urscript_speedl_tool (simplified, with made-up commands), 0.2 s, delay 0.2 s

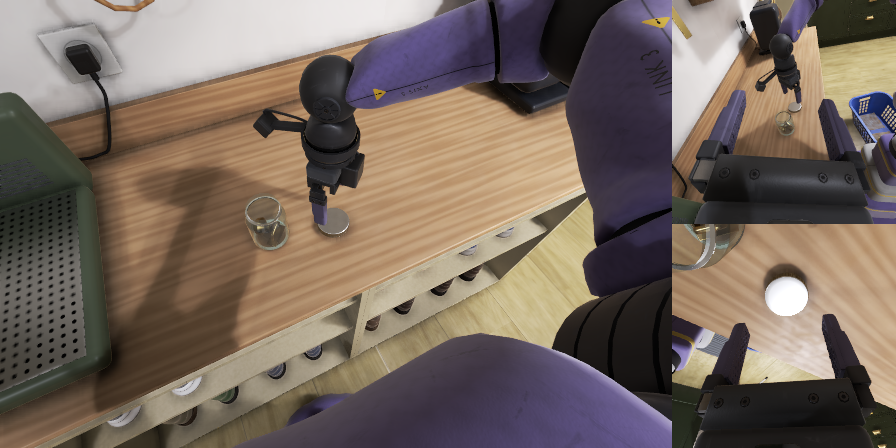R -7 381 296, -1 100 1, 35 0 94, 68. L -252 125 113, 84 7 54, 48 34 -81, 68. Camera 460, 0 84 54, 100 0 0

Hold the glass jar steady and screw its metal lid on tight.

right: speedl(in_tool([-0.003, 0.000, 0.032, 0.00, 0.01, -0.14]), a=5)
right: rq_move(0)
left: speedl(in_tool([0.000, 0.000, -0.001, 0.00, 0.00, 0.00]), a=5)
left: rq_move(0)
